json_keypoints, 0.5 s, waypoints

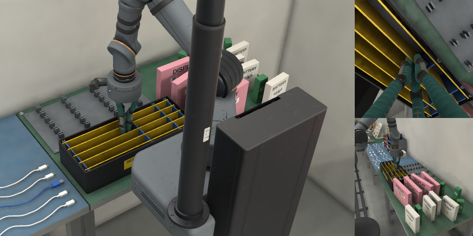R 456 -4 70, 1 0 -100, 100 0 1, 7. Base. Camera -621 689 1187, 59 -49 -64, -60 -80 6
{"arm": {"points": [455.0, -4.0, 189.8, 442.1, -4.3, 69.7, 469.5, -4.3, 69.9]}, "base": [0.0, 0.0, 0.000]}

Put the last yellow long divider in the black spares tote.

{"arm": {"points": [454.8, -4.1, 190.0, 436.8, -4.4, 69.9, 474.3, -4.5, 70.1]}, "base": [0.0, 0.2, 0.000]}
